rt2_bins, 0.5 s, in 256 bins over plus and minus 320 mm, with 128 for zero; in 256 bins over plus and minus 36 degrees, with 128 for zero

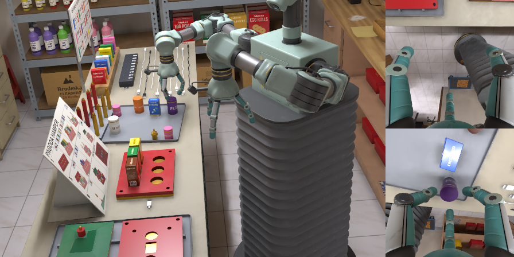R 234 -561 100, 0 0 -100, -79 -61 0, 57, tips 0 -36 146, 32 18 146, -32 18 147. L 422 161 329, 0 0 -100, 0 -100 0, 142, tips 0 82 147, 71 -41 147, -71 -41 147. Base. Camera 1207 1390 1124, -42 -77 -49, -85 52 -8

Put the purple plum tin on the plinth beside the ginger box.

0 128 129 114 128 128 126 171 128 129 128 126 127 128 130 127 128 128 128 128 128 128 128 0 128 128 128 128 128 128 128 128 128 128 128 128
